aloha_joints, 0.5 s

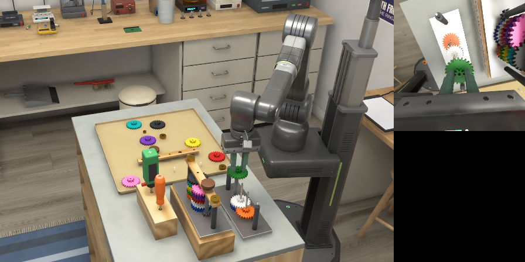R joints -61 35 66 1 80 -33, 357 447 166, 0 0 -100, 100 6 0, 21. Torso joints 393. Base. Camera 657 1629 1084, -12 -83 -55, -99 12 3
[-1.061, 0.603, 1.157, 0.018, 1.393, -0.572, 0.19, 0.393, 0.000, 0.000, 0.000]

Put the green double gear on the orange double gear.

[-1.136, 0.665, 1.072, 0.024, 1.408, -0.483, 0.00, 0.393, 0.000, 0.000, 0.000]
